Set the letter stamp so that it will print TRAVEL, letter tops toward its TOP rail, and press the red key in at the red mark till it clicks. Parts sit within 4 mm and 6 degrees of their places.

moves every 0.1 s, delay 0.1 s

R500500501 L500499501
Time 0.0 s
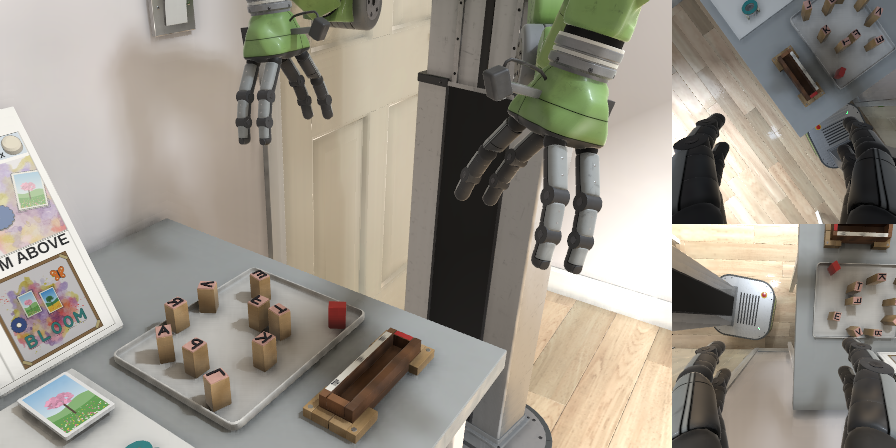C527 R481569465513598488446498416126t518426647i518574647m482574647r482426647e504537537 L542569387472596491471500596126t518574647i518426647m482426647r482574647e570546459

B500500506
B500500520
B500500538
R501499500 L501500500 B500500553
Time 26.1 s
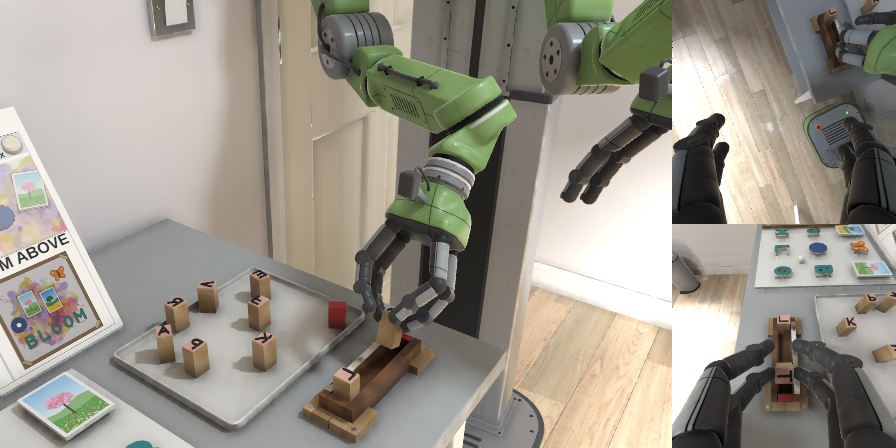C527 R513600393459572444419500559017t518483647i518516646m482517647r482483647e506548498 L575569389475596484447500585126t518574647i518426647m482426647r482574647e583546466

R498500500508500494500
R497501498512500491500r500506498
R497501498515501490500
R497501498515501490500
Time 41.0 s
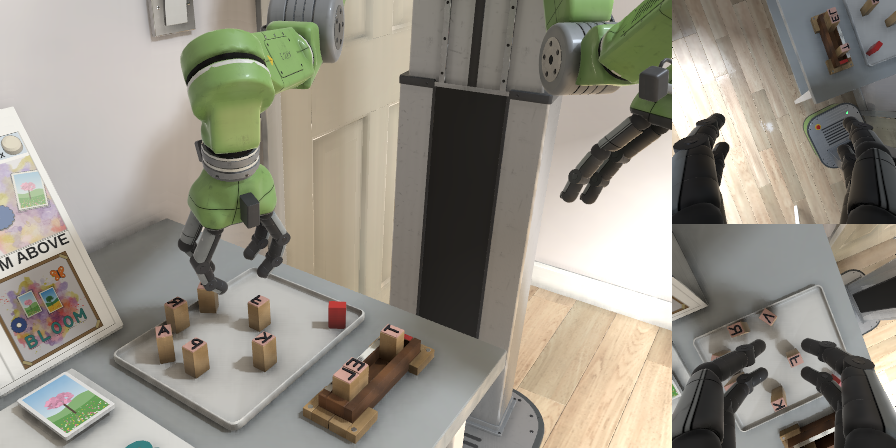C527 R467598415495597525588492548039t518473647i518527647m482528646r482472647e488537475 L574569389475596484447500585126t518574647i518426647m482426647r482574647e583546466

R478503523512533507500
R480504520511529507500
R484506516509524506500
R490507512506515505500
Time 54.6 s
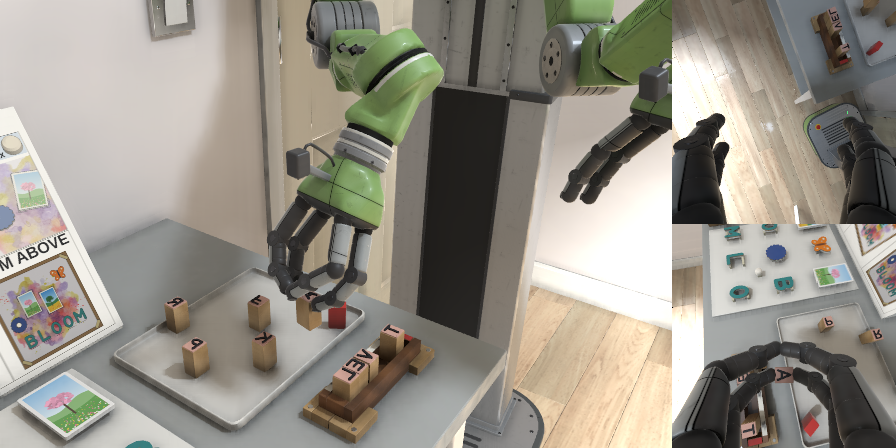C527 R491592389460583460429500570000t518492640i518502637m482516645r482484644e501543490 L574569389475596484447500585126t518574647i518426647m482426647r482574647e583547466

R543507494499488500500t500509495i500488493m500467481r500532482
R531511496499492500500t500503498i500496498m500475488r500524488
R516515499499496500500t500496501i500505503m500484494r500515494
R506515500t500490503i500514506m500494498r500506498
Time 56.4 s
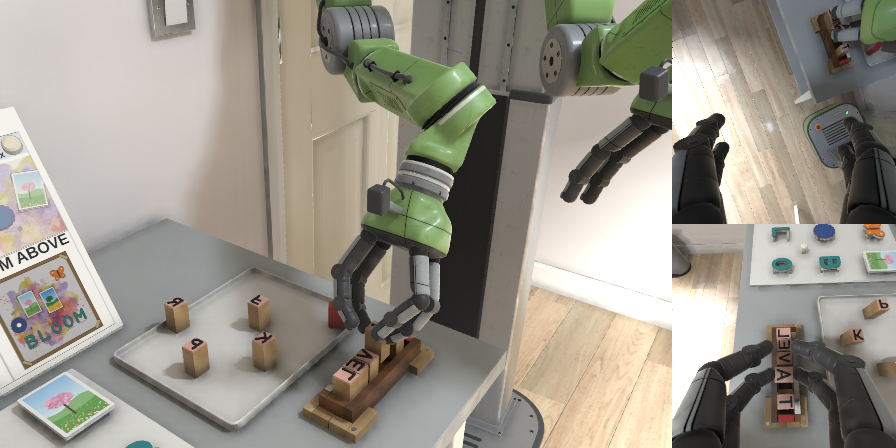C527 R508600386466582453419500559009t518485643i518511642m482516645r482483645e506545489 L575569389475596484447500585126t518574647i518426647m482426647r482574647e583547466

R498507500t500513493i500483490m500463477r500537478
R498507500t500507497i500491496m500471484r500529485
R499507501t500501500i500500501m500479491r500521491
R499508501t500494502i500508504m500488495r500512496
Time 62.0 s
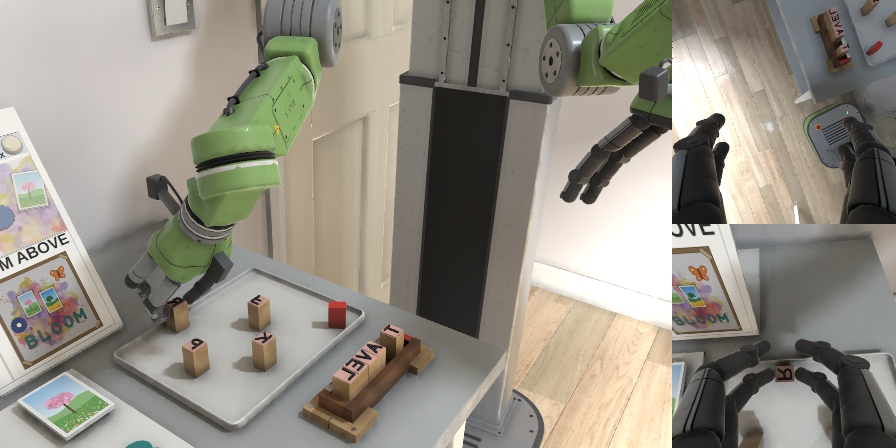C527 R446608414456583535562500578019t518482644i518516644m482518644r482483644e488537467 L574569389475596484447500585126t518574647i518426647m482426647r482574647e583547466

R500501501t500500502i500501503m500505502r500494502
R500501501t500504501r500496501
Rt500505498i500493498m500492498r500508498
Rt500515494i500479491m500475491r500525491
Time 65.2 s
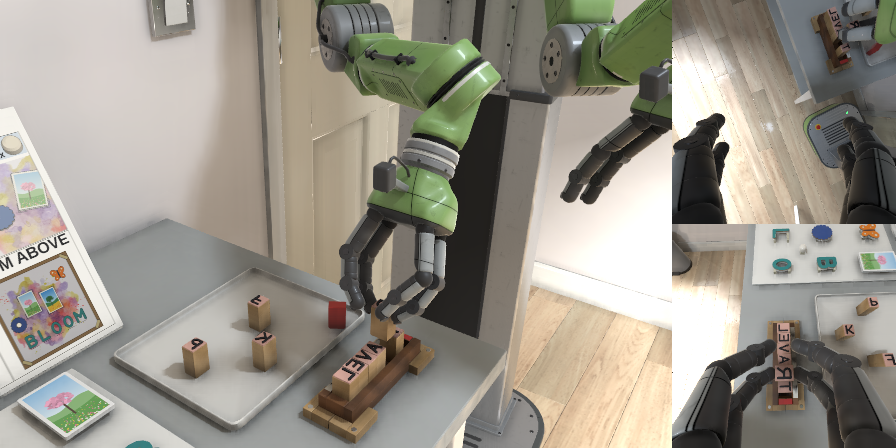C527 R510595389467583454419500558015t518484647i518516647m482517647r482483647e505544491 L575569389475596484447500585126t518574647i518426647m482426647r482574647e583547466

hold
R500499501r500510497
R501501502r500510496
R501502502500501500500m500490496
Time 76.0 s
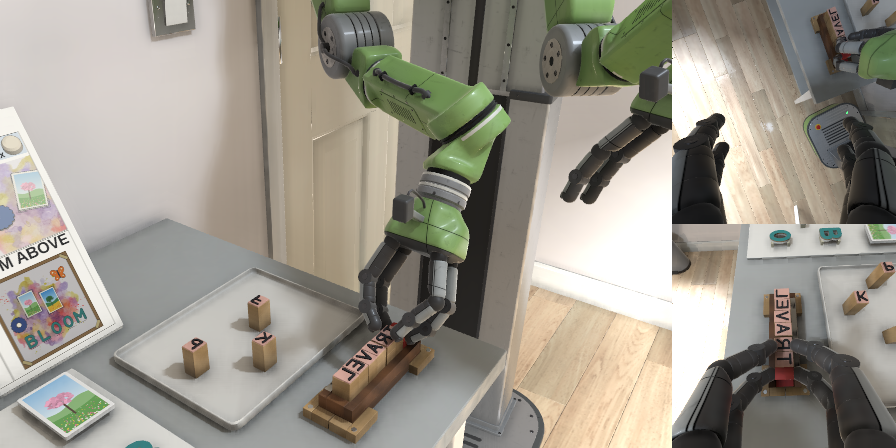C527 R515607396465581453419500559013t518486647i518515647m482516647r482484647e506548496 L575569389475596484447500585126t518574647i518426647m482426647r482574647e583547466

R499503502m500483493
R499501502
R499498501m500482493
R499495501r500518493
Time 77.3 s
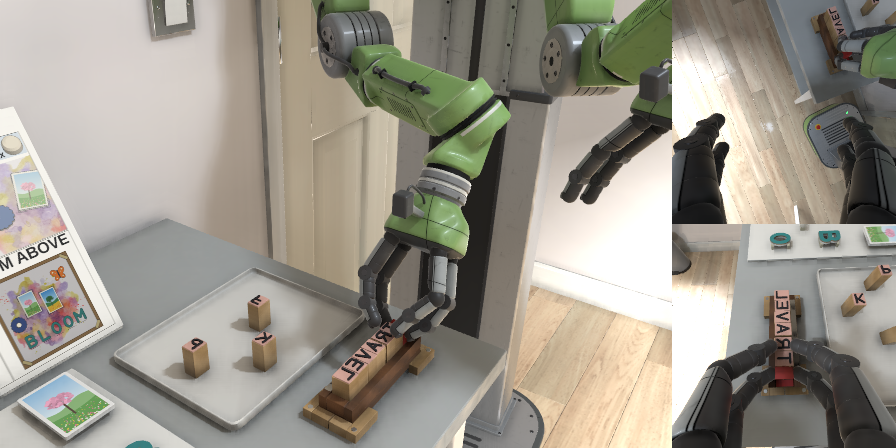C527 R515606396465581453419500559013t518486647i518515647m482516647r482484647e505548497 L575569389475596484447500585126t518574647i518426647m482426647r482574647e583547466

Rt500488500i500511500m500493494r500508494
Rt500489500i500511500m500496494r500505494
Rm500498495r500503495
R500498501m500500497r500502497
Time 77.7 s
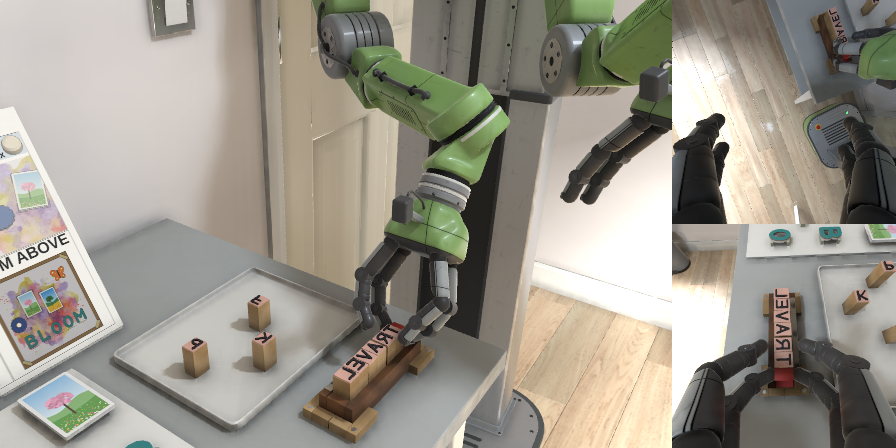C527 R515607396465581453419500559034t518474647i518525647m482517644r482483644e506548497 L574569389475596484447500585126t518574647i518426647m482426647r482574647e583547466

Rm500501499r500500498
Ri500501500m500502500r500498500
Rm500503501r500497501
Rm500506503r500495502
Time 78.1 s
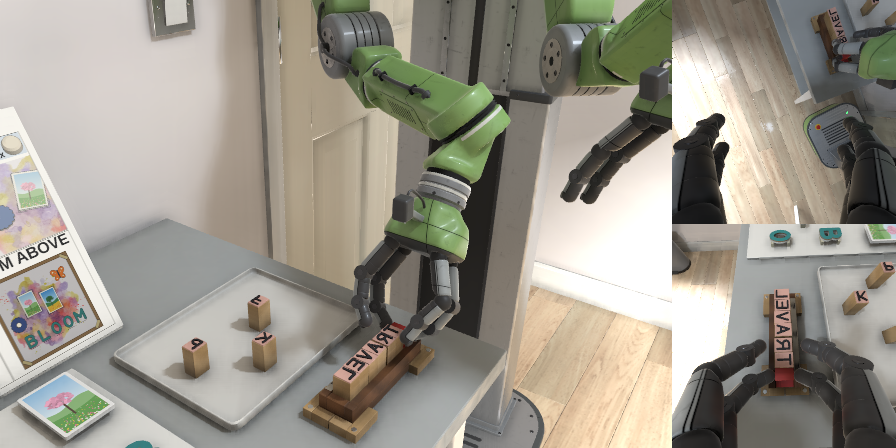C527 R515607396465581453419500559038t518473647i518527647m482519643r482481643e506548497 L575569390475596484447500585126t518574647i518426647m482426647r482574647e583547466

Rm500507503r500493503
Rr500494503
Rm500503501
hold
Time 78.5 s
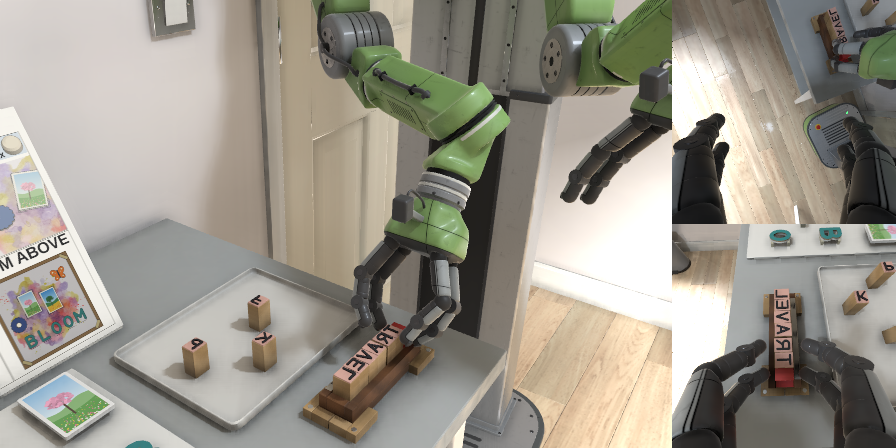C527 R515607396465581453419500559038t518473647i518527647m482526646r482474647e506548496 L574569389475596484447500585126t518574647i518426647m482426647r482574647e583547466

R500493502r500499500
R500483502
R499472503500499497500
R498467505500498492500
R496466513499496486500t500494500i500506500m500506500r500494500
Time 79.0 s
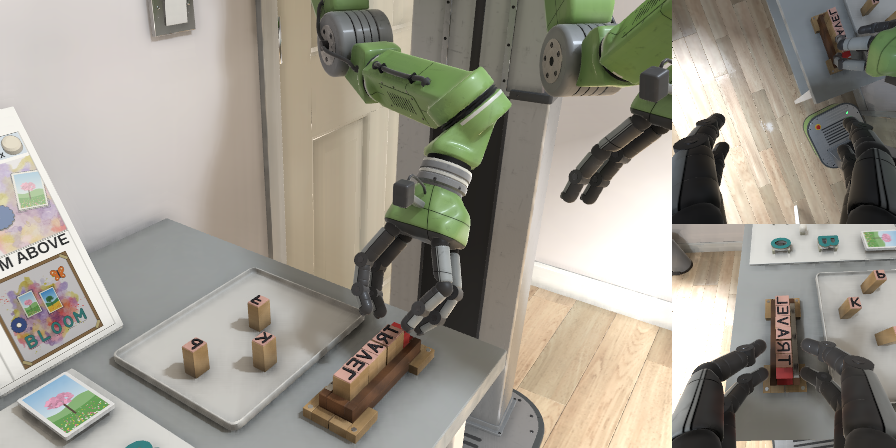C527 R515601397467581452419501559038t518473647i518527647m482527646r482473647e505547498 L575569389475596484447500585126t518574647i518426647m482426647r482574647e583547466

R494467521499495483500t500489500i500511500m500511500r500489500
R492469529499495481500
R492471532499495481500
R494476530498496483500r500498500
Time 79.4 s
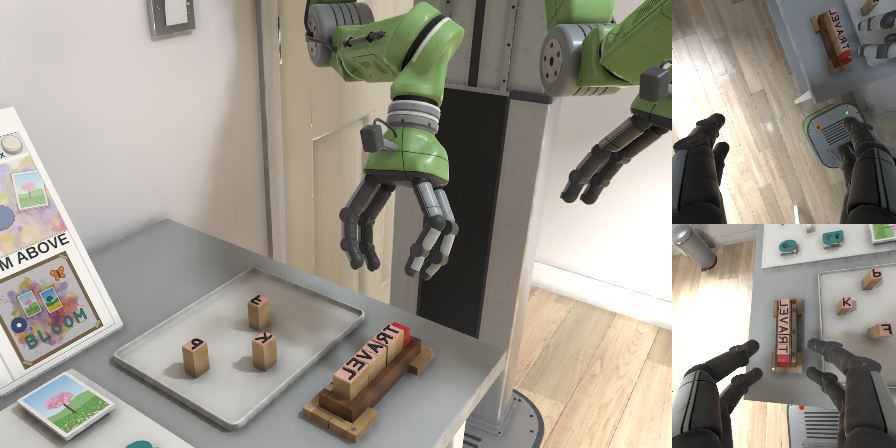C527 R514588404489586450418521553056t518464647i518536647m482535646r482464647e499546509 L574569389475596484447500585126t518574647i518426647m482426647r482574647e583547466

R496481524499497488500
R497488515500498493500
R498495506500499497500
hold
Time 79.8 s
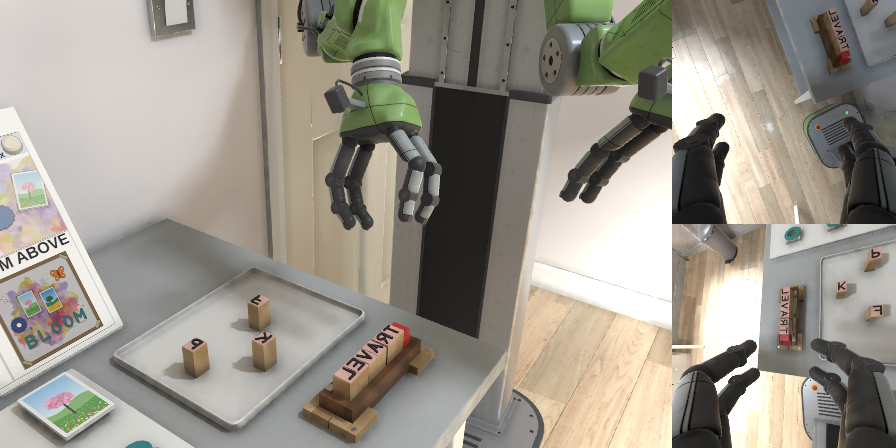C527 R512579414507585448421536549059t518462647i518538647m482537646r482463647e496545520 L574569390475596484447500585126t518574647i518426647m482426647r482574647e583547466

hold
R500500501
hold
hold
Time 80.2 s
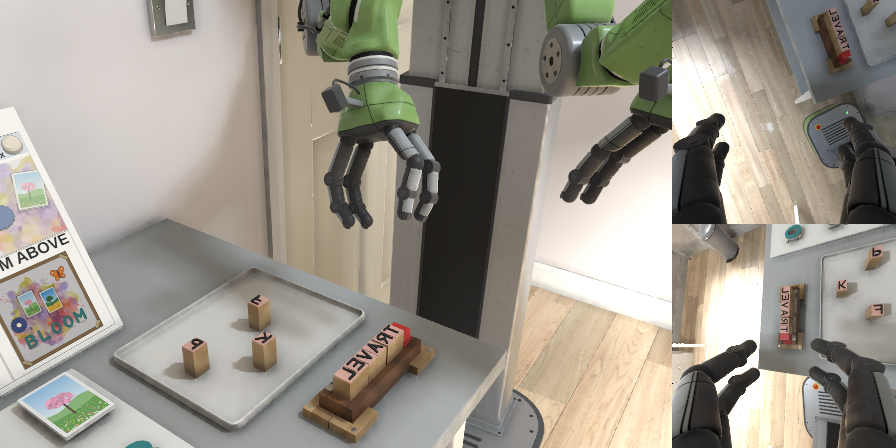C527 R512579414508585448421537548059t518462647i518538647m482537646r482463647e496545521 L574569389475596484447500585126t518574647i518426647m482426647r482574647e583547466

hold
hold
hold
hold
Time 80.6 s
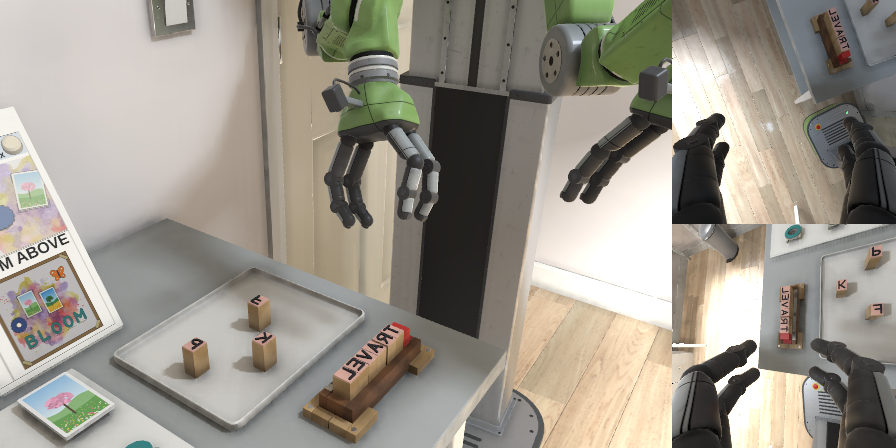C527 R512579414508585448421537549059t518462647i518538647m482537646r482462647e496545521 L574569390475596484447500585126t518574647i518426647m482426647r482574647e583547466

hold
hold
hold
hold
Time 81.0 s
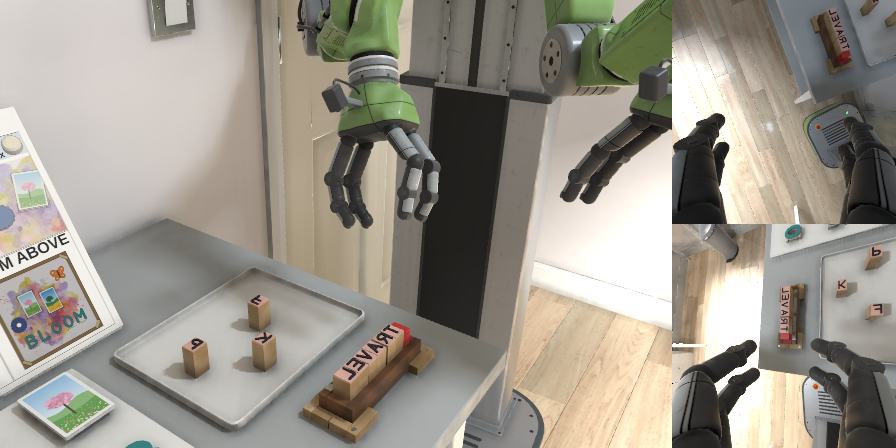C527 R512579414508585448421537549059t518462647i518538647m482537646r482462647e496545521 L574569390475596484447500585126t518574647i518426647m482426647r482574647e583547466

done
